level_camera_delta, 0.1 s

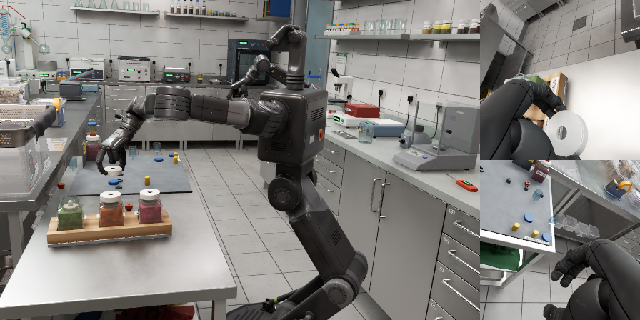R 2 282 2046, 0 100 0, -98 0 22, 30, tips 15 25 125, 24 69 126, 6 69 125, -10 40 66, -21 39 60. L -407 428 1380, 3 100 -2, 68 0 74, 52, tips 15 -12 125, 24 -79 125, 6 -79 125, -10 -42 56, -22 -42 51. Base. Camera 585, 1 26 96, 100 -5 0

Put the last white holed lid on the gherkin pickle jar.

R500500500500500500501t500500500i500500500m500500500r500501499l500500500 L483495446499480500486t501480497i499511498m500510498r500501501l500500500 B500500500
